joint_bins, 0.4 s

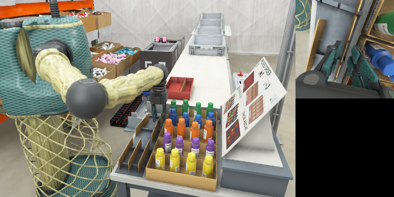R joints 91 62 80 128 -95 -83 -8, 569 -246 66, 0 0 -100, 96 -27 0, 26. Torso joints 573. Base. Camera 522 -1269 631, -1 91 -41, 100 0 -2

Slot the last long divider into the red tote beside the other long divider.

126 127 124 127 124 132 128 59 128 128 128 128
